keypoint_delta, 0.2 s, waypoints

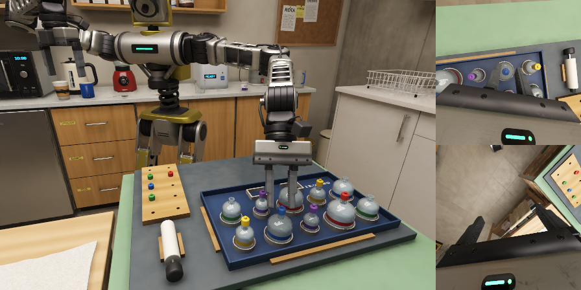R -459 78 757, 0 100 0, 94 0 -33, 110. L 127 289 401, -3 87 -50, -100 0 6, 30. Base. Camera 1207, 0 38 92, 100 0 0

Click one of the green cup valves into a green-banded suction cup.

R500500500 L430488529500501500500501500 B500500500
